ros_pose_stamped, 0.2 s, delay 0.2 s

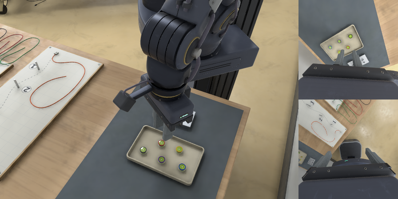R 445 16 270, 0 0 -100, 0 -100 0, 110. L 298 466 64, 0 0 -100, 19 -98 0, 25. Camera 436 764 526, -22 -62 -75, -94 33 1
right_pose: {position: {x: 0.4450, y: 0.0158, z: 0.2699}, orientation: {x: 1.000, y: 0.001, z: -0.001, w: 0.001}}
right_gripper: {position: 0.1100}
left_pose: {position: {x: 0.2976, y: 0.4662, z: 0.0644}, orientation: {x: 0.995, y: 0.096, z: 0.001, w: 0.001}}
left_gripper: {position: 0.0254}

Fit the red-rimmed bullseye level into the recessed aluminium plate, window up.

right_pose: {position: {x: 0.4449, y: 0.0154, z: 0.2699}, orientation: {x: 1.000, y: 0.001, z: 0.000, w: 0.000}}
left_pose: {position: {x: 0.2979, y: 0.4662, z: 0.0573}, orientation: {x: 0.995, y: 0.104, z: 0.000, w: 0.002}}
